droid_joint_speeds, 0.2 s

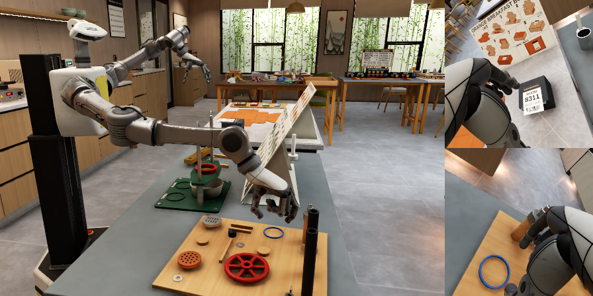R joints 50 69 -42 46 69 -51 18, 693 -778 65, 0 0 -100, 87 -50 0, 37, tips 13 14 127, 17 88 129, 6 47 80, -11 43 71. L joints 99 76 -66 112 -95 84 -120, 552 199 334, 0 0 -100, -100 0 0, 104, tips 9 10 133, 25 -112 135, 6 -113 135, -11 -113 131. Torso joints 600. Base. Camera 458 -1525 492, 13 95 -29, 99 -13 -1

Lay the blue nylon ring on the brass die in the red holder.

[-0.02, -0.02, 0.00, 0.00, -0.02, 0.03, 0.02, 0.64, 0.000, 0.000, 0.000, -0.003, -0.005, 0.001, 0.000, 0.000, 0.000, 0.000, 0.000, 0.000, 0.00, 0.00, 0.00, 0.00, 0.00, 0.00, 0.00, 0.00, 0.000, 0.000, 0.000, 0.000, 0.000, 0.000, 0.000, 0.000, 0.000, 0.000, 0.000, 0.000, -0.001, 0.000, 0.000, 0.00]
